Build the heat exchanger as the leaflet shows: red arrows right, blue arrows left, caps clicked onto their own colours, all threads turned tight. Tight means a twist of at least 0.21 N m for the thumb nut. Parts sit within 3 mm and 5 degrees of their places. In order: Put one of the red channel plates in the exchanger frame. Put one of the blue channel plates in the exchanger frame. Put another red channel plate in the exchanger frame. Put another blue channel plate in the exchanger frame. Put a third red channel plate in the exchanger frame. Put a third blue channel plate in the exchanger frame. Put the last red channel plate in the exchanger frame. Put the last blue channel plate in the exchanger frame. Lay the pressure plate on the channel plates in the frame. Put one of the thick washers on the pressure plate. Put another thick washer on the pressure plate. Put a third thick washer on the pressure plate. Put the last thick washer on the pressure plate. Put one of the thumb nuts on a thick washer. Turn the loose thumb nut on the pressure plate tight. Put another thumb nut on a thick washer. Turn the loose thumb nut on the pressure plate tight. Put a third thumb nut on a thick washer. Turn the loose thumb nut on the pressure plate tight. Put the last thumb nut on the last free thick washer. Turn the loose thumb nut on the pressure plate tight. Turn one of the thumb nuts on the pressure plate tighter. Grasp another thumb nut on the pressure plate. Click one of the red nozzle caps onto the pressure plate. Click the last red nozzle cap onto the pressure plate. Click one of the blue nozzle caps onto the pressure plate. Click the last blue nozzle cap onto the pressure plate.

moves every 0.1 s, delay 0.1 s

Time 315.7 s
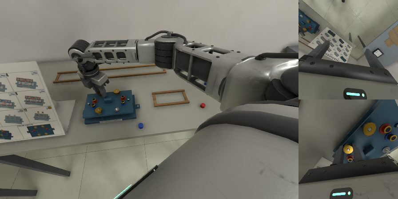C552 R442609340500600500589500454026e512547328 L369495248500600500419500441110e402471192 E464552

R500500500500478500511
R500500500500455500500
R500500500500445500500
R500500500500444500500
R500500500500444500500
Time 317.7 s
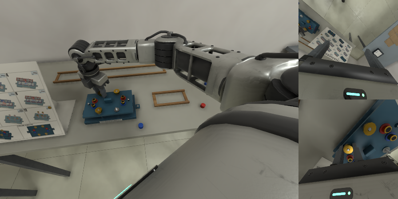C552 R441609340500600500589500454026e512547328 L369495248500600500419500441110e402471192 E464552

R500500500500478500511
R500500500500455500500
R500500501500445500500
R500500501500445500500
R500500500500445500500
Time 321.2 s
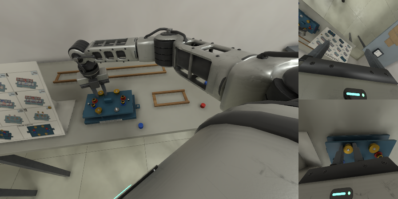C552 R442609340500600500597500523027e512545329 L369495248500600500419500441110e402471192 E464552

R500500500500553500500
R500500500500533500500
R500500500500513500500
hold
hold
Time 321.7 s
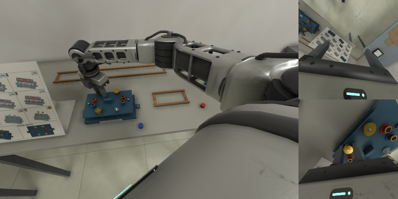C552 R442610340500600500589500454026e512547328 L369495248500600500419500441110e402471192 E464552

R500500500500478500511
R500500500500455500500
R500500501500445500500
R500500501500444500500
R500500500500444500500
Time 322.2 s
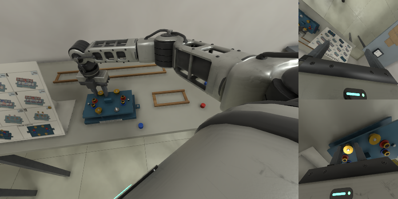C552 R442610341500600500600500504037e512546329 L369495248500600500419500441110e402471192 E464552

R500500499500444500500
R500500500500444500500
R500500500500452500463
R500500500500490500500
R500500500500531500500
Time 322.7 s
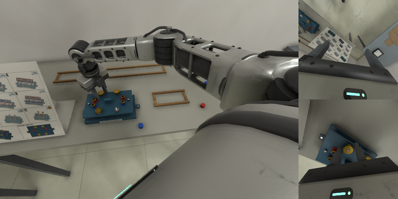C552 R442610341500600500551500586030e512544329 L369495248500600500419500441110e402471192 E464552

R500500500500552500500
R500500500500557500500
R500500500500557500500
R500500500500556500500
R500500500501557500500
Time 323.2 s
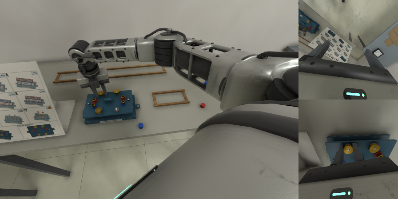C552 R442610340500600500597500522027e512545329 L369495248500600500419500441110e402471192 E464552

R500500500500553500500
R500500500500534500500
hold
hold
hold
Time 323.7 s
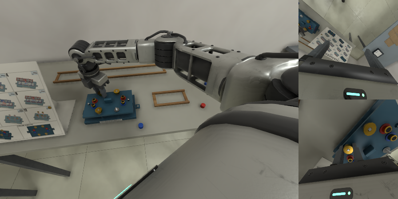C552 R442610340500600500589500454026e512547328 L369495248500600500419500441110e402471192 E464552

R500500500500481500511
R500500500500461500500
R500500500500452500500
R500500500500451500500
R500501500500451500500
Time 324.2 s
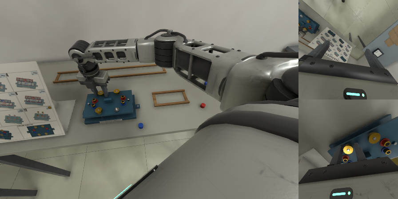C552 R442610340500600500600500498037e512546329 L369495248500600500419500441110e402471192 E464552

R500500500500451500500
R500500500500451500500
R500500500500458500463
R500500500500491500500
R500500500500527500500
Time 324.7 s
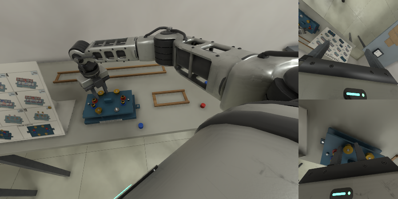C552 R442610340500600500566500575036e512544329 L369495248500600500419500441110e402471192 E464552

R500500500500546500500
R500500500500550500500
R500500500500549500500
R500500500500550500500
R500500500500550500500
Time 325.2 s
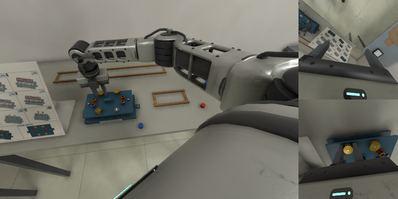C552 R442610340500600500599500514028e512545329 L369495248500600500419500441110e402471192 E464552

R500500500500546500500
R500500500500529500500
R500500500500512500500
hold
hold
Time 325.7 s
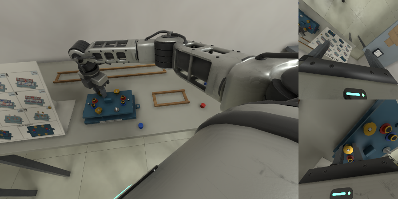C552 R442610340500600500589500454026e512547328 L369495248500600500419500441110e402471192 E464552

R500500500500477500511
R500500500500454500500
R500500501500445500500
R500500500500445500500
R500500500500445500500
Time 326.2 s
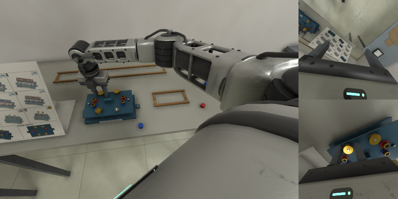C552 R442610341500600500600500505037e512545329 L369495248500600500419500441110e402471192 E464552

R500500500500444500500
R500500500500444500500
R500500500500451500463
R500500500500490500500
R500500500500531500500
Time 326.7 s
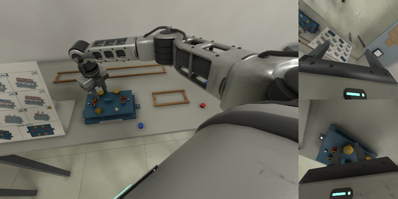C552 R442610340500600500551500586036e512544329 L369495248500600500419500441110e402471192 E464552

R500500500500552500500
R500500500500557500500
R500501500500557500500
R500501500500556500500
R500501500500557500500
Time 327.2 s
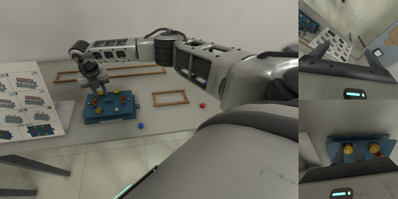C552 R442610340500600500597500522027e512545329 L369495248500600500419500441110e402471192 E464552

R500500500500553500500
R500500500500534500500
hold
hold
hold
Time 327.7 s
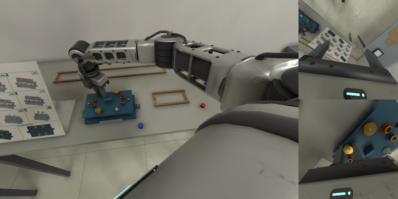C552 R442610340500600500589500454026e512547328 L369495248500600500419500441110e402471192 E464552

R500500500500481500511
R500500500500460500500
R500500500500451500500
R500500500500450500500
R500500500500450500500
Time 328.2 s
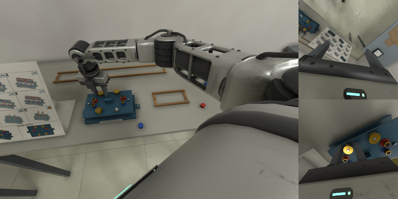C552 R442610340500600500600500499037e512546329 L369495248500600500419500441110e402471192 E464552

R500500500500450500500
R500500500500450500500
R500500500500450500500
R500500500500450500500
R500500500500456500463
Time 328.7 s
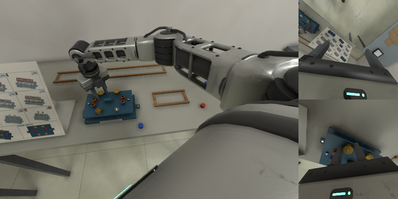C552 R442610340500600500561500579037e512544329 L369495248500600500419500441110e402471192 E464552

R500500500500491500500
R500500500500528500500
R500500500500547500500
R500501500500551500500
R500501500500551500500
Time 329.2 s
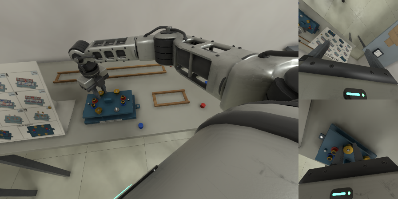C552 R442610340500600500562500578028e512544329 L369495248500600500419500441110e402471192 E464552

R500501500500551500500
R500500500500551500500
R500500500500551500500
R500501500500551500500
R500501500500547500500
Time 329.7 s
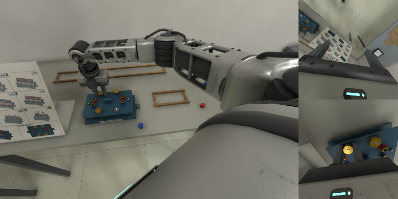C552 R442610340500600500600500497028e512546328 L369495248500600500419500441110e402471192 E464552

R500501500500530500500
R500501500500512500500
hold
hold
hold
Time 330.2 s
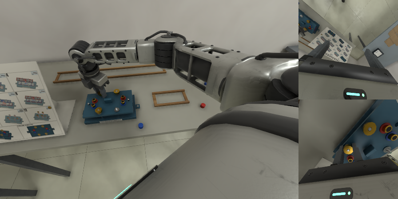C552 R442610340500600500588500453025e512547328 L369495248500600500419500441110e402471192 E464552

hold
hold
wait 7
R500501500500480500512
R500501500500460500500
R500501500500451500500
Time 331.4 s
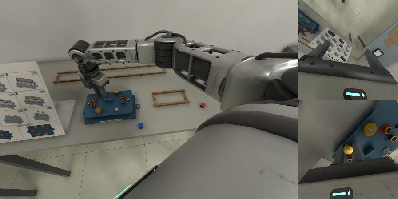C552 R441610340500600500593500462025e512546328 L369495248500600500419500441110e402471192 E464552

R500501501500450500500
R500501500500450500500
R500501499500450500500
R500501499500450500500
R500501501500457500463
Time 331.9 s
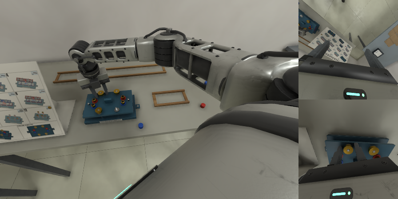C552 R441610340500600500587500550037e512545329 L369495248500600500419500441110e402471192 E464552

R500501501500491500500
R500501500500528500500
R500501500500546500500
R500501500500550500500
R500501501500551500500
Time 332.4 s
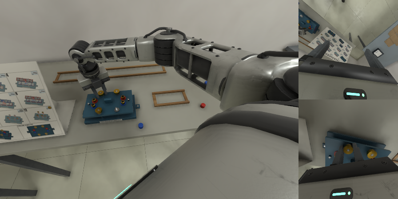C552 R442610340500600500587500549028e512545329 L369495248500600500419500441110e402471192 E464552

R500501500500551500500
R500501501500551500500
R500501500500547500500
R500501500500530500500
R500501500500512500500
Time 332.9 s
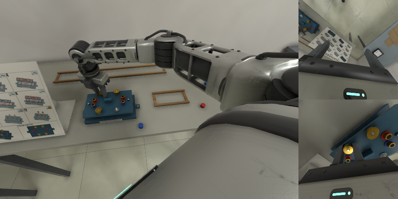C552 R441610340500600500593500463027e512546328 L369495248500600500419500441110e402471192 E464552

hold
hold
R500501501500478500510
R500501501500454500500
R501501501500444500500
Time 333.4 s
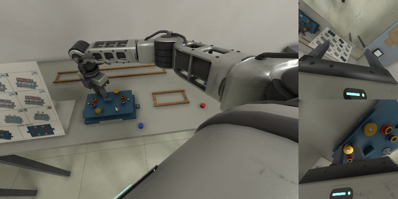C552 R441610340500600500593500464037e512546328 L369495248500600500419500441110e402471192 E464552

R500501500500443500500
R500501500500443500500
R500501499500451500463
R500501499500489500500
R500501500500531500500
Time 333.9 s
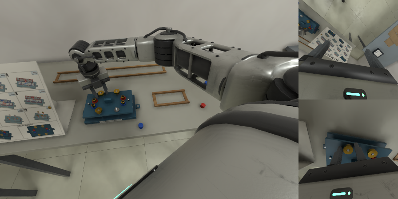C552 R441610341500600500581500559034e512544329 L369495248500600500419500441110e402471192 E464552

R500501500500553500500
R500501500500558500500
R500501501500559500500
R500501501500555500500
R500501500500534500500
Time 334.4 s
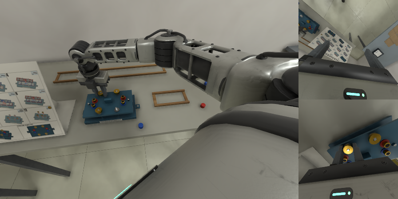C552 R442610341500600500598500482027e512546329 L369495248500600500419500441110e402471192 E464552

R500501500500513500500
hold
hold
R500501500500518500500
R500501500500532500500
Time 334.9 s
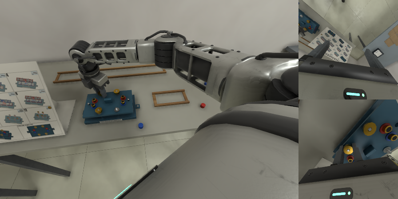C552 R442610341500600500588500453025e512547328 L369495248500600500419500441110e402471192 E464552

R500501500500525500500
hold
hold
R500501500500501500500
hold
R500501500500503500500
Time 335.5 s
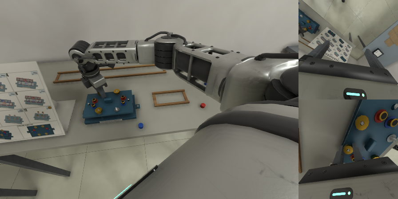C552 R442610341500600500570500429026e512547328 L369495248500600500419500441110e402471192 E464552

R500501500500516500500
R500501500500528500500
R500501500500522500500
hold
hold
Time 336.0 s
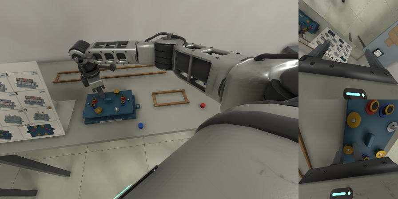C552 R442610340500600500548500413026e512548328 L369495248500600500419500441110e402471192 E464552

hold
hold
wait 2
R500501500500520500500
R500501500500536500500
R500501500500528500500
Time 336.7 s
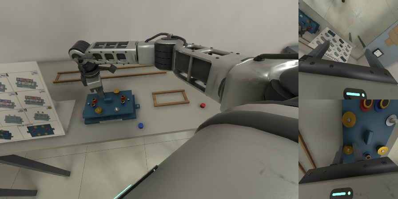C552 R442610340500600500530500405027e512548328 L369495248500600500419500441110e402471192 E464552

hold
hold
hold
R500501500500500500510
hold
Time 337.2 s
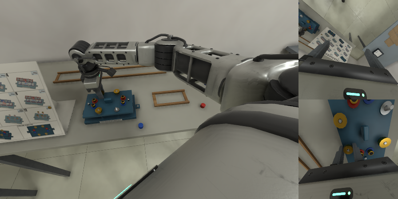C552 R442610340500600500514500401030e512549328 L369495248500600500419500441110e402471192 E464552

hold
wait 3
R500497500
R500491500
R500480501
R501472501500499500500
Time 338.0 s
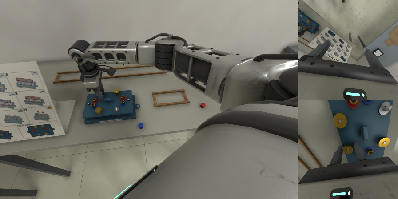C552 R442608340500600500514500401037e512548328 L369495248500600500419500441110e402471192 E464552

R508470503500494500500
R518474507500488500509e518492509
R532485513500479500500
R544495517500471500500
R553503520500465500500
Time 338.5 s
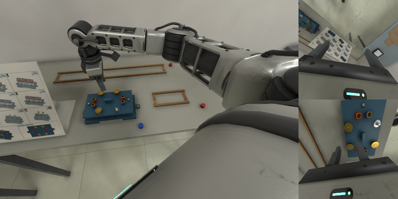C552 R449596344500600500531500405046e521543332 L369495248500600500419500441110e402471192 E464552

R557507522500462500500
R558508523500461499500
R558508523500460499500
R558508523500460500500
R559508523499460500500
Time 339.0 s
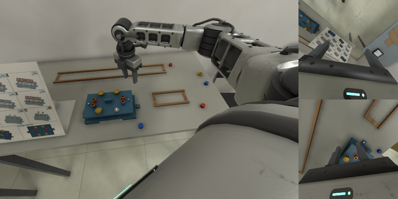C552 R479599355500600501585500447046e548542335 L369495248500600500419500441110e401471192 E464552

R559507523500460500500
R558508523500460500500
R558508523500460499500
R558508523500460499500
R559508523500460500500
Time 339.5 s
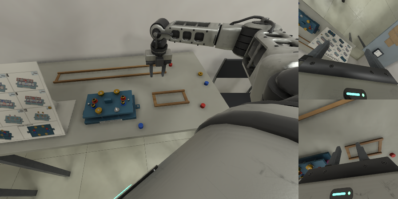C552 R511603368500600500598500517046e571539330 L369495248500600500419500441110e401471192 E464552

R559507523500460500500
R558507523500460500500
R557508523500460500500
R558508523500460500500
R559508523501460500500
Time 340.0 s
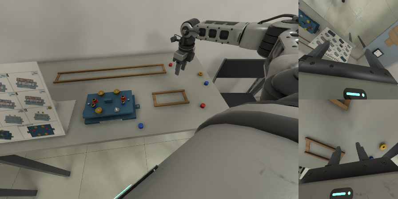C552 R542607380500600499562501579046e583536324 L369495248500600500419500441110e401471192 E464552

R557508523501461500500
R554509521500463500500
R544510517500469500500
R533510513500476499500
R518508508501486499500
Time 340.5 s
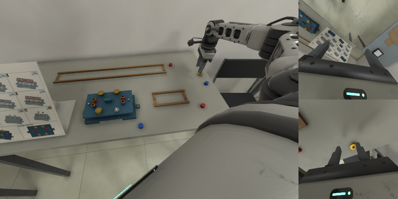C552 R571612392499600499500501600046e583538323 L369495248500600500419500441110e401471192 E464552

R507506504501494500500
R503503501500498500500
R501502500
hold
hold
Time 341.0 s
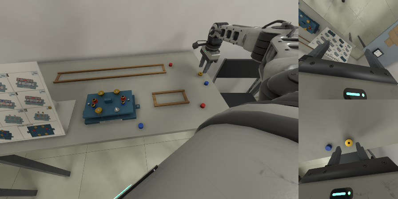C552 R576614394500600500487500599046e581540325 L369495248500600500419500441110e401471192 E464552

hold
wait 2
R500503500
R500507501
R500512501500499500500
R501516501
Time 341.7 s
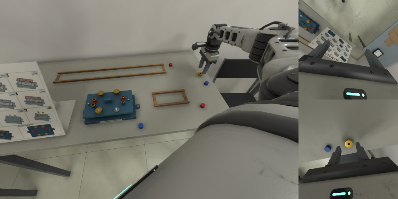C552 R576617394500600500487500599046e580540325 L369495248500600500419500441110e401471192 E464552

R500517501
R500515501
R500510500
R501505500501500499500
R500502500
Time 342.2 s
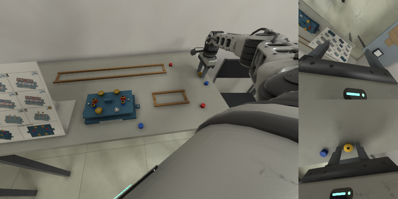C552 R576624394500600500486500599046e576545326 L369495248500600500419500441110e402471192 E464552

R500501500500500500500
hold
hold
hold
R500500500500500500460
R500500500500500500460
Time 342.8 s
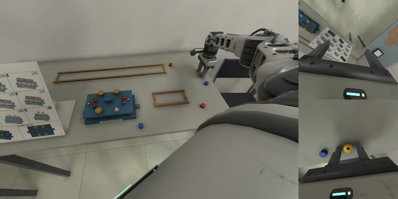C552 R576624394500600500486500599046e576545326 L369495248500600500419500441110e401471192 E464552

R500500500500500500464
hold
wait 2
R500495500500499500500
R498489499500497500500
R493478495500492500500
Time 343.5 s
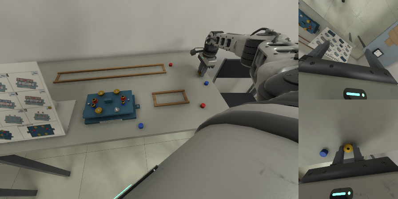C552 R576623394500600500485500599027e576544326 L369495248500600500419500441110e401471192 E464552

R486469491500485500500
R478461485500477500500
R471458481500470500500
R464463476500467500500
R458472473499465500500
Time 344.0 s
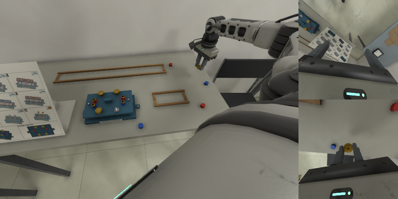C552 R565605387501600501448499586027e587535321 L369495248500600500419500441110e401471192 E464552

R453484470499464500500
R450493468499464500500
R448499466499465501500e496500504
R447500465499465501500e492500507
R447500466500465500500
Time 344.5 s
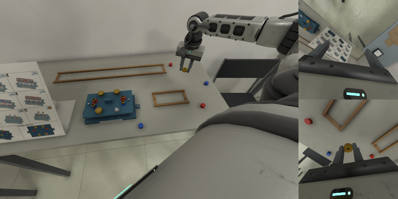C552 R540599370500600501407500536027e590532319 L369495248500600500419500441110e401471192 E464552

R448500466500465500500
R448500466499465500500
R447500466499465500500
R447500466500465500500
R448500465500465501500
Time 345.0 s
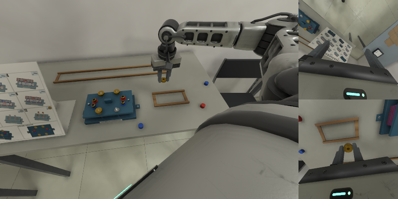C552 R511599352500600500404500471027e580536326 L369495248500600500419500441110e401471192 E464552

R448500466500465501500e460507517
R448500466500465500500
R448499466500465500500
R448500466499465500500
R450501467499466500500
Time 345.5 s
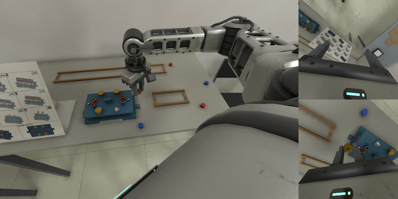C552 R484598333500600500442500418027e558540334 L369494248500600500419500441110e402471192 E464552

R453502469500468500500
R462504475500474501500
R473507482500482501500
R485507491500490500500
R494505496500496500500
